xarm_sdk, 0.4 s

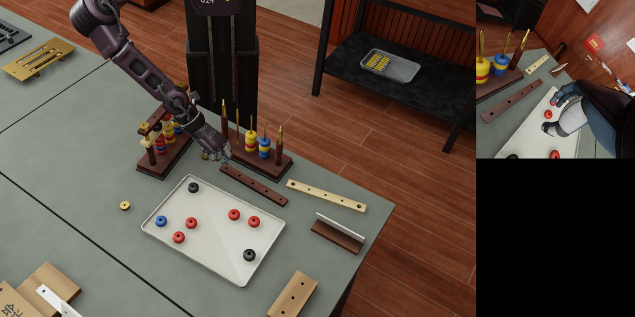R 472 -15 165, -1 0 -100, 45 89 0, 37, tips 13 15 105, 20 64 105, 5 64 105, -8 34 55, -18 33 50. Base. Camera 1270 36 1061, -66 1 -75, 2 100 -1
arm.set_servo_cartesian([472.4, -14.7, 165.5, 179.9, -0.4, 153.1])
arm.set_gripper_position(391)
arm.move_thumb(12.8, 14.5, 104.5)
arm.move_index(20.1, 64.3, 105.3)
arm.move_middle(4.8, 64.3, 105.0)
arm.move_ring(-8.4, 33.8, 55.2)
arm.move_little(-17.7, 32.6, 50.2)
base.move(0.0, 0.0, 0.0)

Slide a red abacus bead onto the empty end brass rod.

arm.set_servo_cartesian([544.6, -63.6, 111.7, 179.9, 0.1, 133.5])
arm.set_gripper_position(392)
arm.move_thumb(12.9, 15.1, 104.7)
arm.move_middle(4.8, 64.1, 104.9)
arm.move_ring(-8.4, 33.9, 55.2)
arm.move_little(-17.5, 32.5, 50.3)
base.move(0.0, 0.1, 0.0)
